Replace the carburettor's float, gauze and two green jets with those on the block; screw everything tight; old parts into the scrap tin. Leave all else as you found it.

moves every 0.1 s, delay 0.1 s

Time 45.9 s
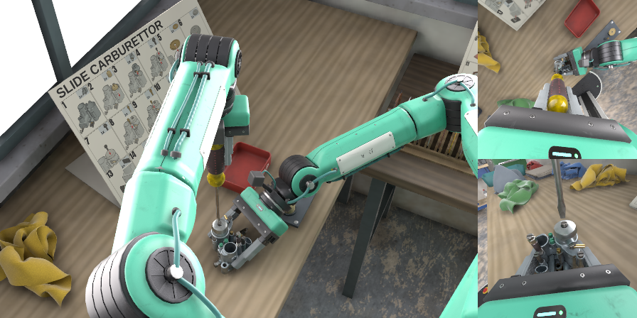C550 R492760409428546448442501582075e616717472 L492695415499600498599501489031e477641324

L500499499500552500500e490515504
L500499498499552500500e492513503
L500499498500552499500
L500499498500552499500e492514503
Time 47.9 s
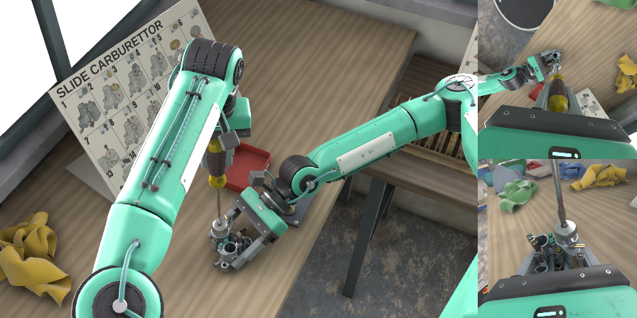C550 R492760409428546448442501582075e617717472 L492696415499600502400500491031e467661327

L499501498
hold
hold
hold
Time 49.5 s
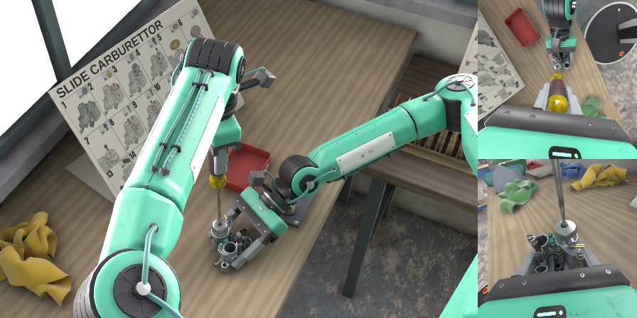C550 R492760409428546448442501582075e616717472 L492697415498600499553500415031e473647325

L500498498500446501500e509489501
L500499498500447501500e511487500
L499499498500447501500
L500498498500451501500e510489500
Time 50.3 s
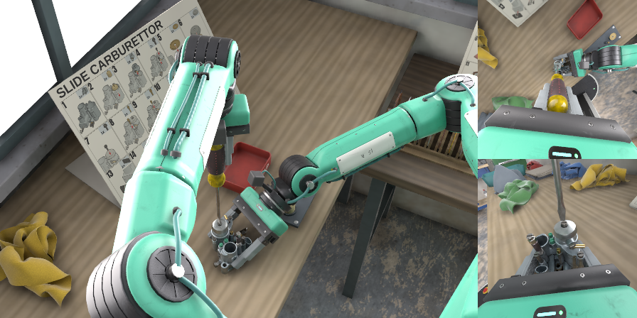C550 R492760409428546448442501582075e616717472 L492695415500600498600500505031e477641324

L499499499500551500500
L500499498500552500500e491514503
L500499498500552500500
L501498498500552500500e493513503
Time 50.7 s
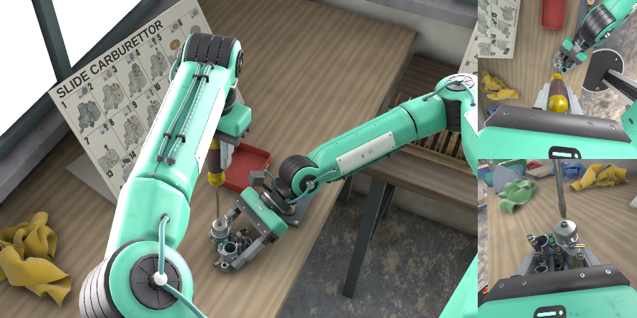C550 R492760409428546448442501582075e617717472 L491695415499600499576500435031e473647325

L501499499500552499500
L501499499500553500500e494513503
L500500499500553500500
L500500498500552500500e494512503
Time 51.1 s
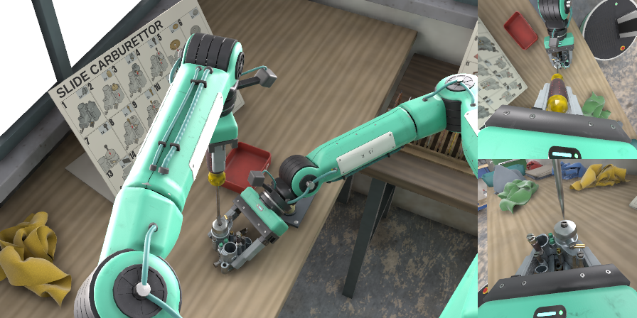C550 R492760409428546448442501582075e617717472 L492695415498600500507500400031e470652325

L500500498500552500500
L500499498500552500500e495512503
L501500498500552500500
L501500499500553499500e496512503
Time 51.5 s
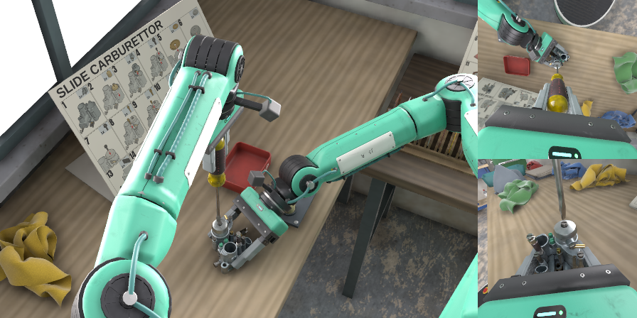C550 R492760409428546448442502582075e617717472 L491695415498600501435500424031e468657326

L500500499500553499500
L500500498500548500500
L500500498500530500500e498507503
L501501498500511500500
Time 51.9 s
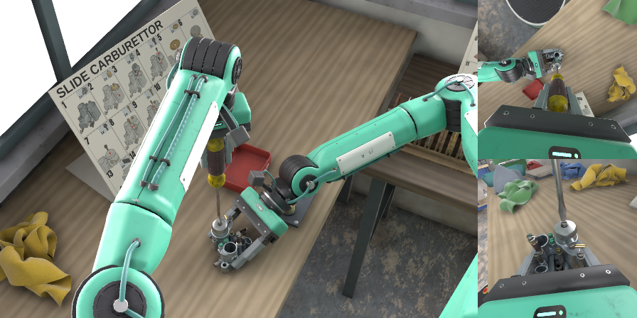C550 R492760409428546448442501582075e617717472 L491696415500600502401500487031e466661327

L502500499
L502499500
L503499500
hold
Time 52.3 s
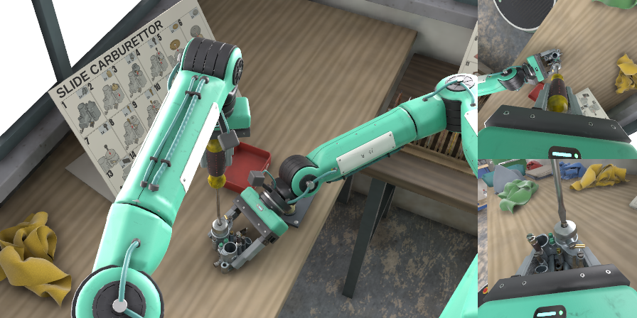C550 R492760409428546448442502582075e617717472 L492696416500600501400500491031e466661327

L501500498
L499501498
hold
hold
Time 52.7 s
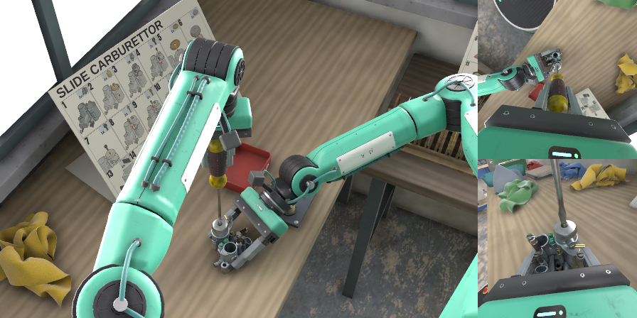C550 R492760409428546448442502582075e617717472 L492696416500600502400500491031e466661327

hold
L500499498500478500500
L500499498500456500500e503493499
L500499498500447500500
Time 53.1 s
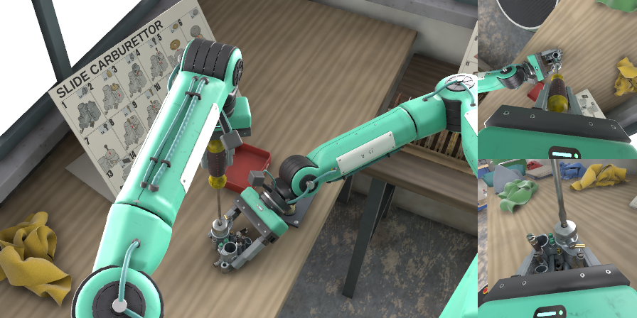C550 R492760409428546448442502582075e617717472 L492696416500600502405500469031e467660327

L500499498500446500500e505489499
L500499498500446501500
L500499498500447501500e506489500
L500499498500447501500
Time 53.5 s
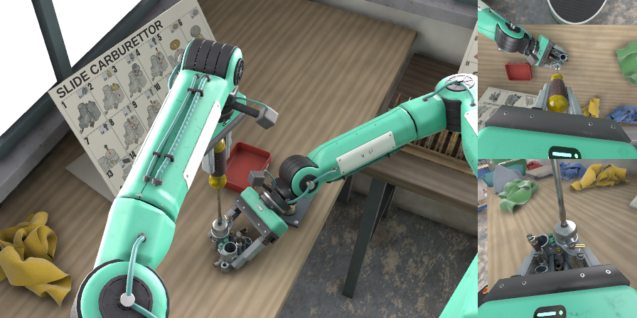C550 R492760409428546448442502582075e617717472 L492696415499600501457500410031e469655326

L500499498500447501500e507489500
L500499498500446501500
L499499498500446501500e508488500
L499499498500446501500
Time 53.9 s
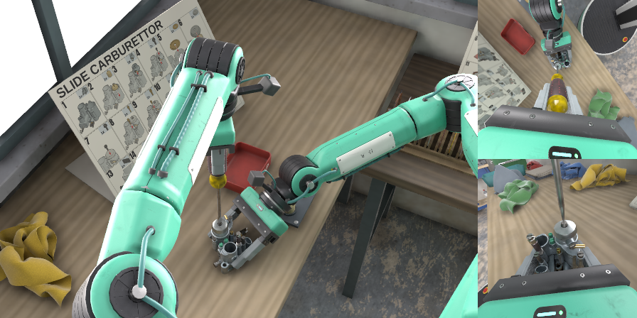C550 R492760409428546448442502582075e617717472 L492696415499600500535500406031e471650325

L500498498500446501500e509487500
L500498498500447501500
L500499498500447501500e510487500
L500499498500446501500
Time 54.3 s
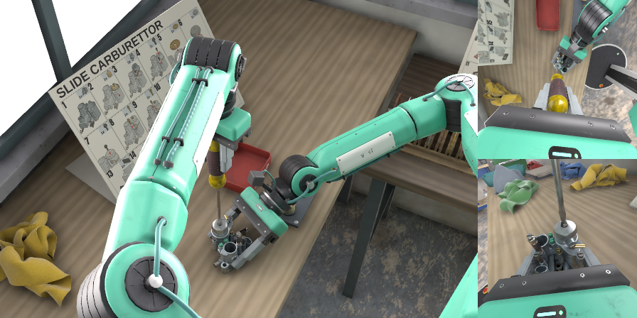C550 R492760409428546448442502582075e616717472 L492696415500600498592500460031e475644324

L500498498500451501500e510488500
L500495498500473501500
L500492498500499501500
L500494498500525501500
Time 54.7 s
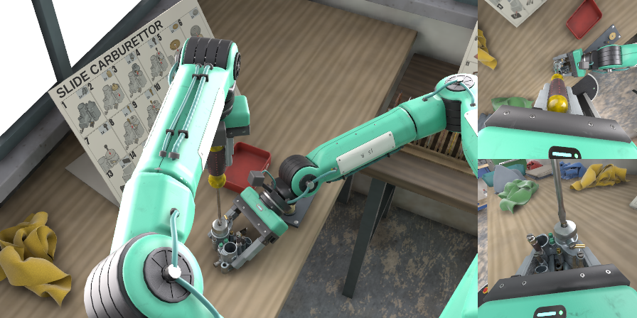C550 R492760409428546448442501582075e616717472 L492695415501600498599500513031e477640324

L500497498500543500500e493512504
L499499499500551500500
L500499499500552500500e492514504
L500499498500553500500
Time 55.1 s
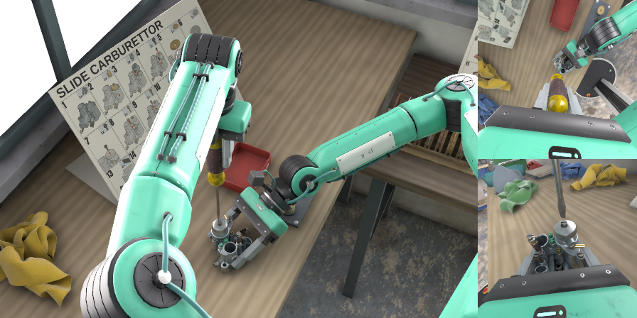C550 R492760409428546448442502582075e617717472 L492695415499600499587500451031e474645324

L500498498500552500500e493513503
L500499499500552500500
L501499499500552500500e494513503
L501500498500553500500
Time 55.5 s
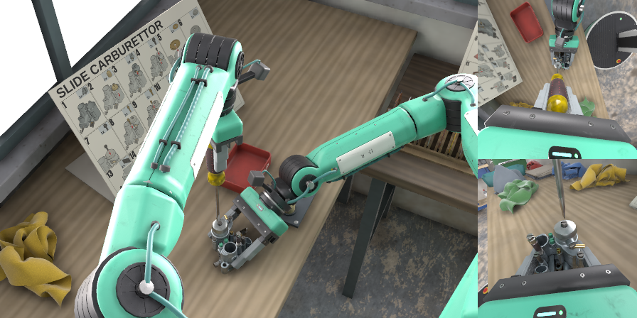C550 R492760409428546448442501582075e617717472 L491694415498600500527500404031e471651325

L500500498500553500500e494512503
L500500498500552500500
L501499499500552500500e496512505
L500500499500552500500
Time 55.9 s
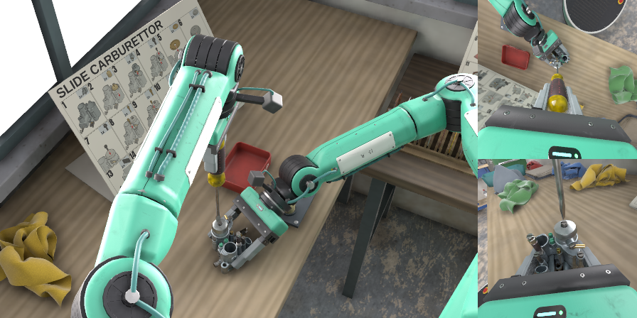C550 R492760409428546448442501582075e617717472 L492695415498600501451500413031e468656326

L500500499500552499500e496512504
L500500498500553499500
L501500498500549500500e497511504
L500501498500530500500
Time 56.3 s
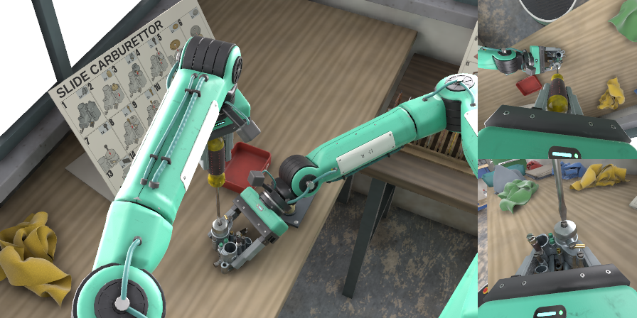C550 R492760409428546448442502582075e617717472 L491695415500600502404500473031e466661327

L501500499500511500500
L502499499
L503499499
L503499499
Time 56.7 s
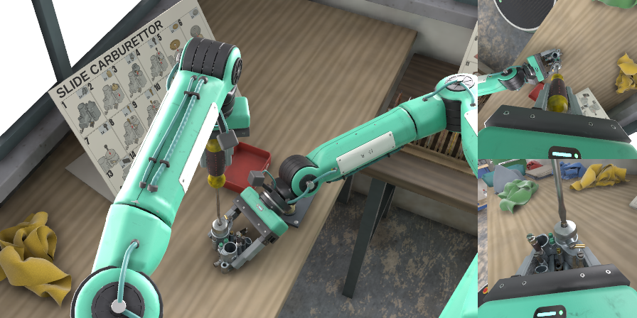C550 R492760409428546448442502582075e617717472 L492696415500600502400500491031e466661327

L502499500
L501500499
L499501498
hold
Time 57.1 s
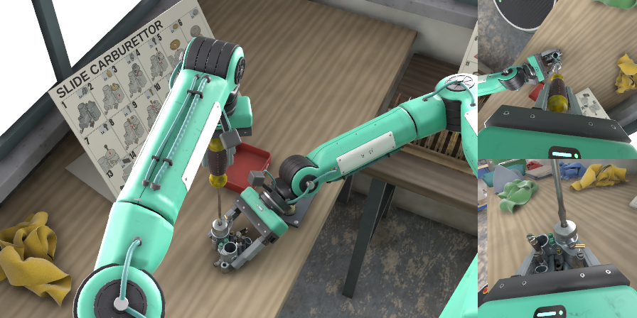C550 R492760409428546448442502582075e617717472 L492696416499600501400499491031e466662327

hold
hold
L500499498500478500500e502496500
L499499498500455500500
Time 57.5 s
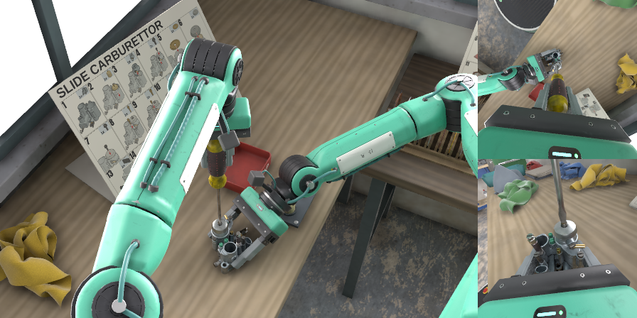C550 R492760409428546448442502582075e617717472 L492696416500600502401500487031e466661327

L500499497500447500500e504490498
L500499498500447501500
L500499498500447501500e506489500
L500499498500447501500
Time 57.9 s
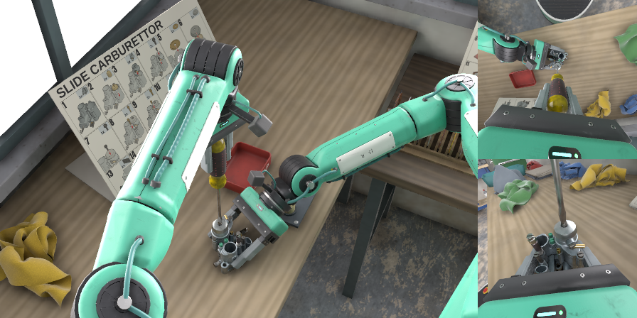C550 R492760409428546448442502582075e617717472 L492696415499600501439500421031e468656326

L500499497500446501500e506489500
L499498498500446501500
L499498498500447501500e508488501
L500499498500447501500
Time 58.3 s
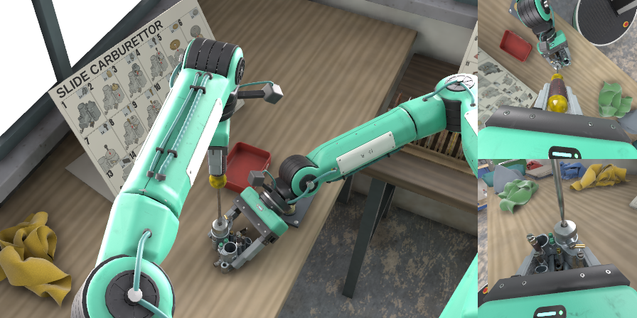C550 R492760409428546448442501582075e617717472 L492696415498600500515500401031e470651325

L501499498500446501500e508488501
L500498498500446501500
L500498498500446501500e509488500
L500499498500447501500e510487500
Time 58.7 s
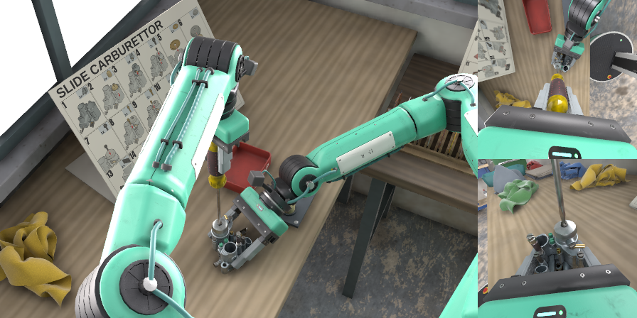C550 R492760409428546448442501582075e616717472 L492696415499600498582500443031e474646324

L500498498500447501500
L500498498500451501500e509489500
L500495498500472501500
L500492498500499501500
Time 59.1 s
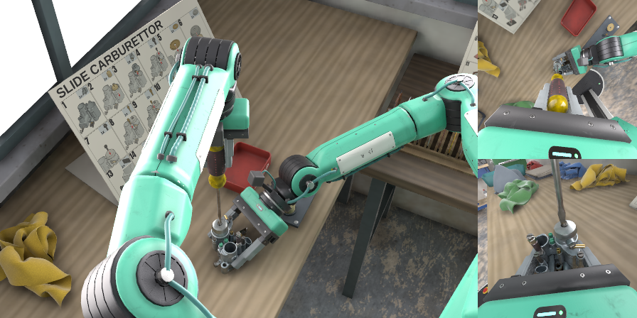C550 R492760409428546448442501582075e616717472 L492696415501600498599499512031e477641324

L500494498500525501500
L500497499500544500500e494511504
L500499499500551500500
L500499498500552500500e492514503
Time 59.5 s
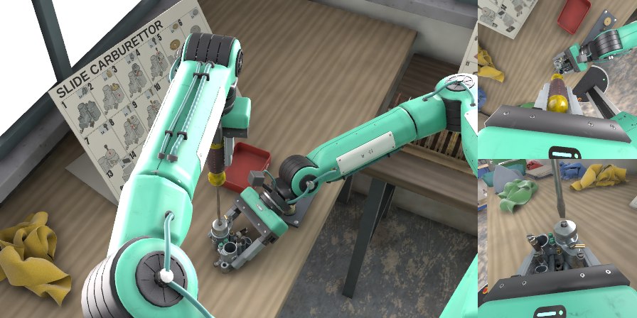C550 R492760409428546448442502582075e616717472 L492694415499600498595500469031e475644324

L500499498500552500500
L500498498500552500500e493513503
L500499499500552500500
L500499499500553500500e494513503
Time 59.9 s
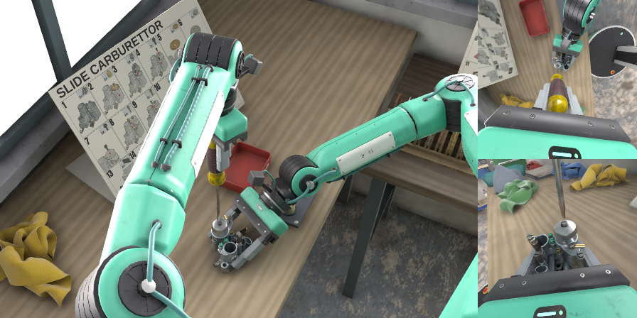C550 R492760409428546448442502582075e617717472 L492694415498600499546500411031e471650325

L500500499500553500500
L501500498500552500500e494512503
L501500498500552500500
L500499498500552500500e495512503
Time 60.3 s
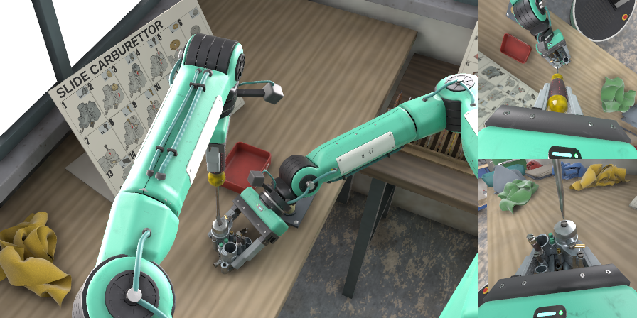C550 R492760409428546448442501582075e617717472 L492695415498600501469500405031e468655326

L500500499500553500500
L500500499500553500500e496512504
L500501498500552500500
L501500498500548500500e497510503
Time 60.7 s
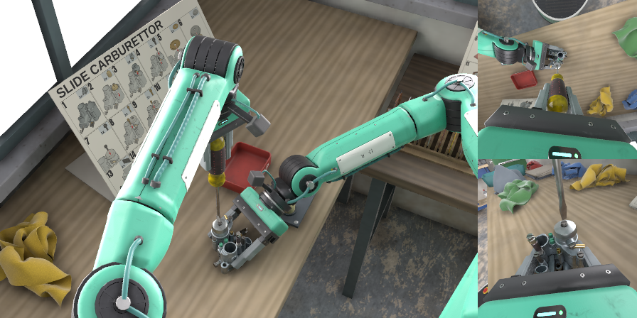C550 R492760409428546448442502582075e617717472 L491695415499600502410500455031e466660326

L501501498499531499500
hold
L501500499
L502499500501500500500
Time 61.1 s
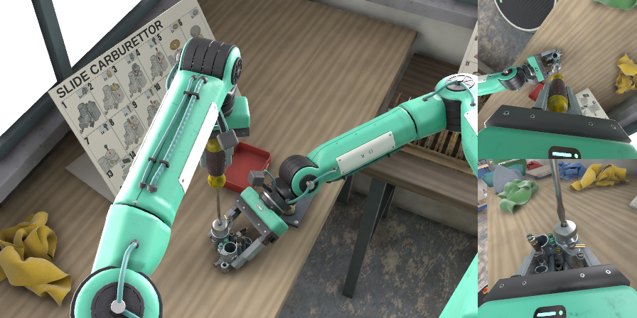C550 R492760409428546448442502582075e617717472 L492696415500600501400500491031e466662327

L503499500
hold
L501500498
L499501498500500500500
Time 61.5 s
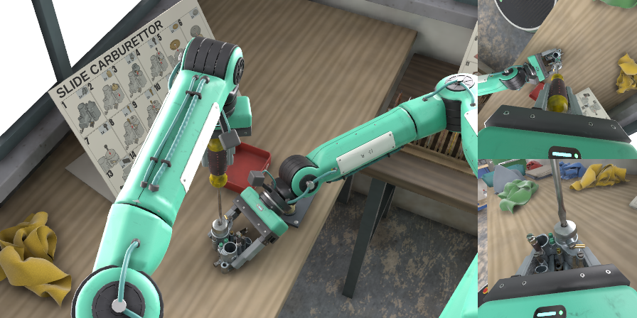C550 R492760409428546448442502582075e617717472 L492696416500600502400500491031e466662327

hold
L499502498
hold
hold
L501499498
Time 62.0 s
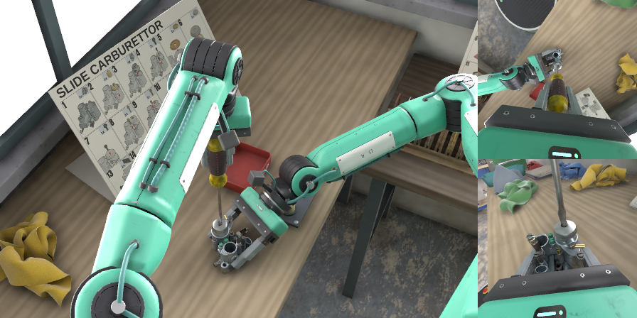C550 R492760409428546448442502582075e617717472 L492696416500600502400501491031e466662327

L501497498
hold
L500498499
L499500499
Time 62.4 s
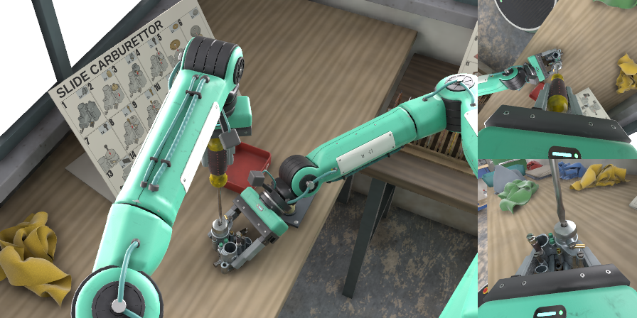C550 R492760409428546448442501582075e617717472 L492695416500600502400500491031e466662327

hold
L499500497
L498499497
L498499497
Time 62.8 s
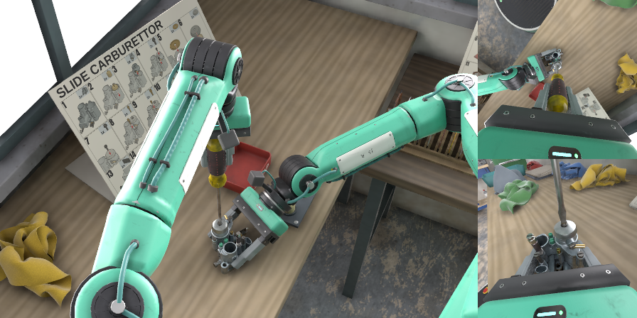C550 R492760409428546448442502582075e617717472 L492696415500600502400500491031e466662327

L498500497
L500500498
L501501499
hold
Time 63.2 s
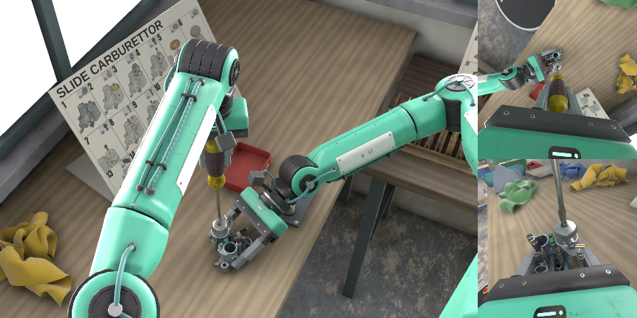C550 R492760409428546448442502582075e617717472 L492696415501600502400501491031e465662327

hold
hold
L500499498500478501500e503495500
L500499498500455501500
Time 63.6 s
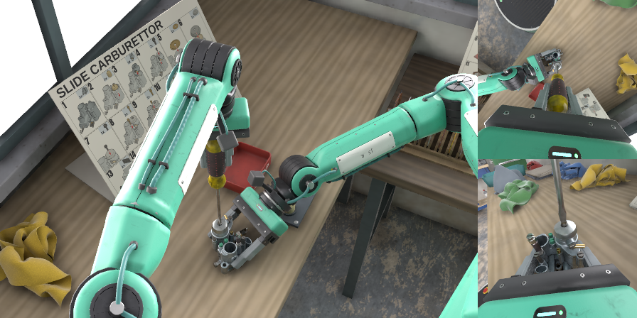C550 R492760409428546448442502582075e617717472 L492696415500600502402501478031e466661327

L500499498500447501500e505489500
L500499498500447501500
L500499498500447501500e506488500
L500498498500446501500
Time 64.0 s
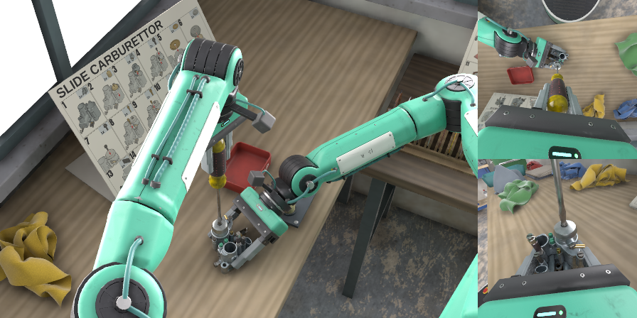C550 R492760409428546448442502582075e617717472 L492696415499600501447501415031e468657326

L500498498500446501500e507489501
L500499498500447501500
L500499498500446501500e508488501
L500498498500446500500
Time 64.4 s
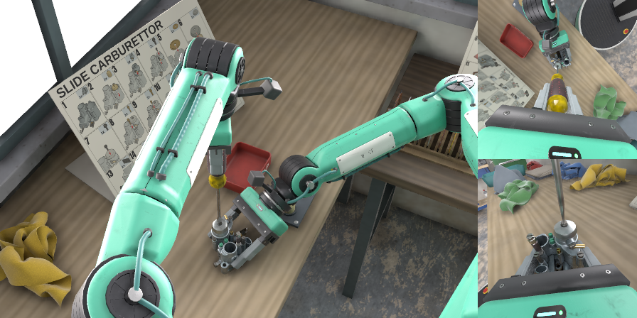C550 R492760409428546448442502582075e617717472 L492696415498600500525500403031e470652325

L500498498500447500500e508488501
L500499498500447501500
L501499498500446501500e509488500
L500498498500446501500
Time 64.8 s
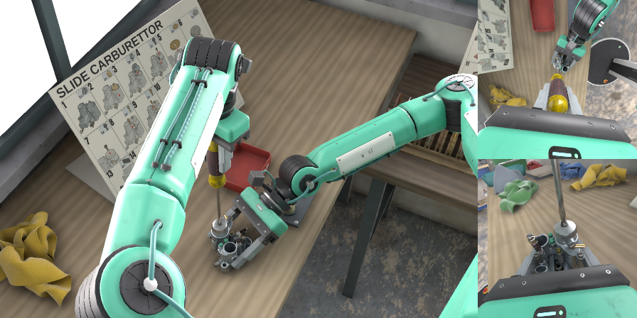C550 R492760409428546448442502582075e616717472 L492696415499600498587500451031e473646324

L500498498500447501500e509488500
L500498498500451501500
L500495498500472501500
L500492498500499501500e504497502
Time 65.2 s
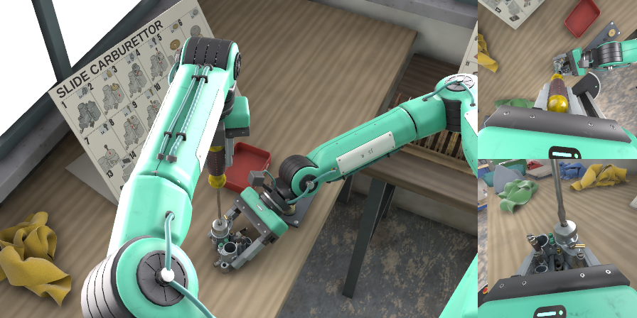C550 R492760409428546448442501582075e616717472 L492696415501600498599499514031e476642324

L500494498500526501500e499504503
L500497499500544500500e494512504
L499499499500551500500
L500499499500552500500e492514504
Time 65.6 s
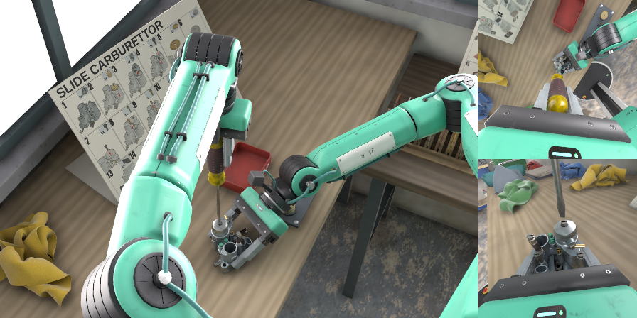C550 R492760409428546448442502582075e617717472 L492694415499600498592500460031e474645324

L500499498500552500500
L501499498500552500500e493513503
L500500498500552500500
L500499499500552500500e494513503
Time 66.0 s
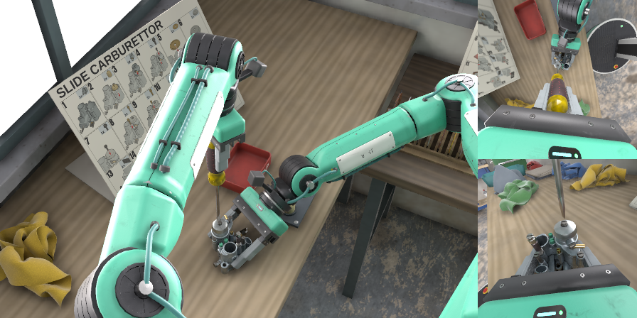C550 R492760409428546448442502582075e617717472 L491694415498600500537500407031e471650325

L500499499499552500500
L501499498500553500500e495512503
L501500499500553499500
L500500498500552500500e495512503
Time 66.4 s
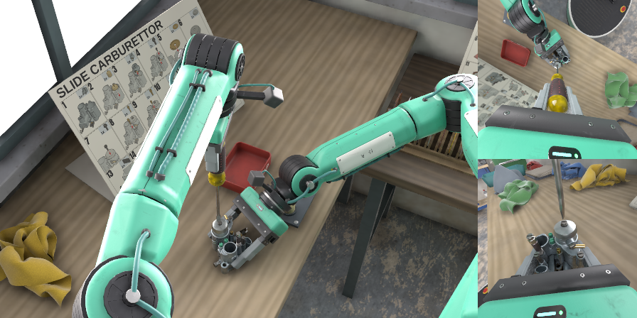C550 R492760409428546448442501582075e617717472 L492694415498600501459500409031e468656326

L500501499500552500500
L501500498500552500500e496511503
L500500498500552500500
L500499498500549500500e497510503
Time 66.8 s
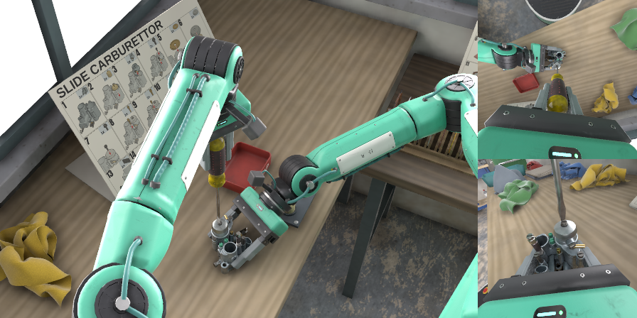C550 R492760409428546448442502582075e617717472 L491695415499600502407500464031e466660327

L500501499500531499500
L501500499
hold
L503499499500500500500
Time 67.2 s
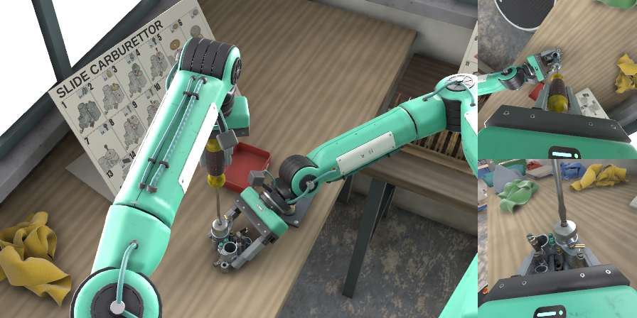C550 R492760409428546448442501582075e617717472 L492696415500600502400500491031e466662327

L503499500
L503499500
L501500498
L499501497
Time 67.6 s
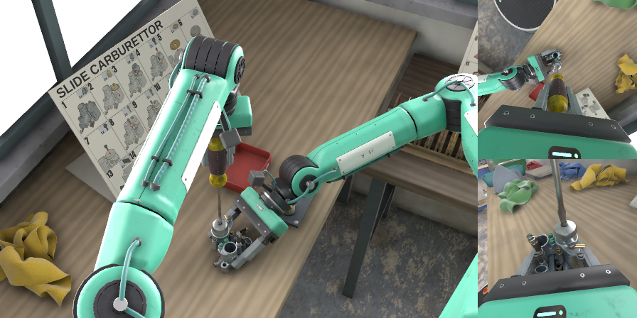C550 R492760409428546448443501582075e617717472 L492696416499600501400499491031e466662328

hold
hold
hold
L500499498500478500500
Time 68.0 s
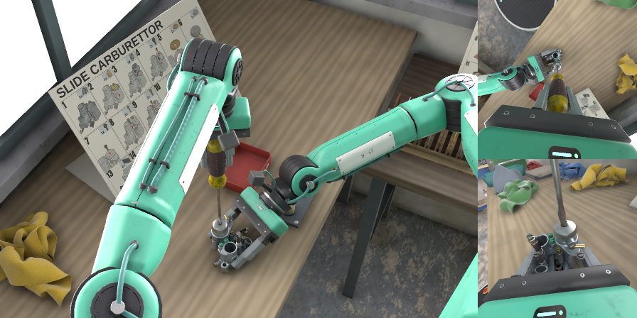C550 R492760409428546448442502582075e617717472 L492696415500600502400500491031e466662327

L500499498500456500500e504490499
L500499498500447501500
L500499498500446501500
L499499498500447501500e505490500
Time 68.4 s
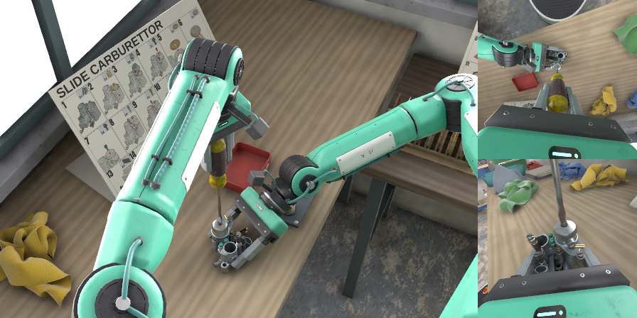C550 R492760409428546448442502582075e616717472 L492696415499600501432500427031e467659326

L499499498500447501500
L500499498500446501500e507489501
L500498498500446501500
L500498498500446501500e508488501
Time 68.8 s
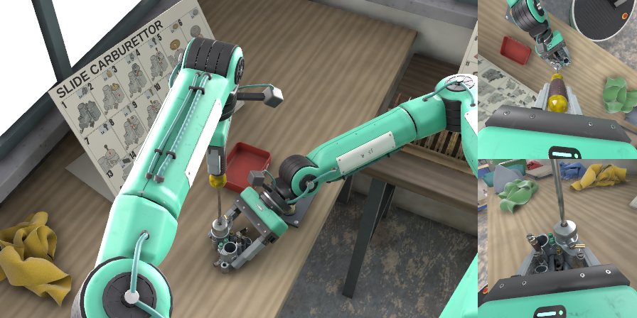C550 R492760409428546448442502582075e617717472 L492696415499600500505501400031e469654325

L500498498499447501500
L500498498500447501500e508488501
L500499498500446501500
L500499498500446501500e508488500
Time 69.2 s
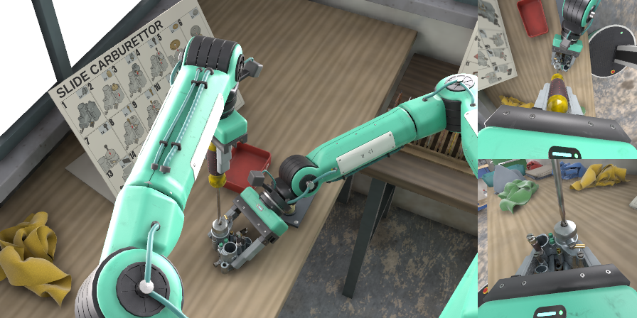C550 R492760409428546448442501582075e616717472 L492696415499600498576500435031e472648325

L500499498500447501500
L500498498500447501500e510487499
L500498498500450501500
L500495498500472501500
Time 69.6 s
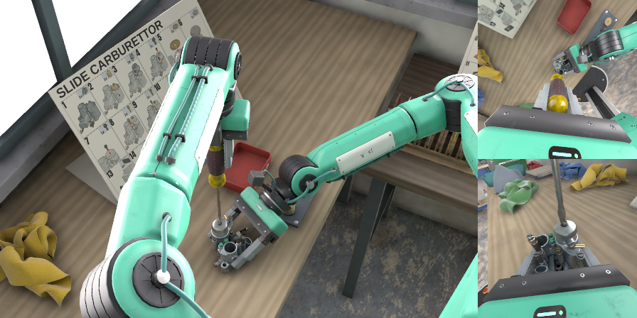C550 R492760409428546448442501582075e616717472 L492696415501600498600499507031e476643324

L500492498500499501500
L500494498500526501500e499504503
L500497498500544500500e494510503
L500499499500551500500
